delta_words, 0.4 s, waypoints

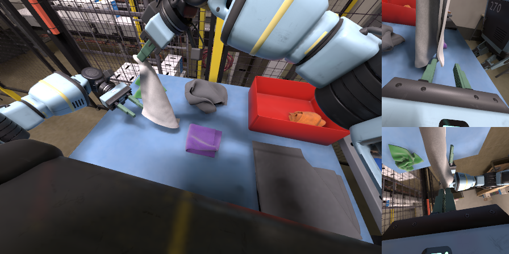R -130 169 361, -73 67 17, -24 0 -97, 3. L -218 380 355, 81 36 -46, -49 0 -87, 41. Base. Head 14 54. Camera 502, 0 81 58, 100 0 0

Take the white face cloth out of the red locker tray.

R near 1 tipaway 0 close 2 L right 24 down 9 near 16 tipaway 0 B500500500
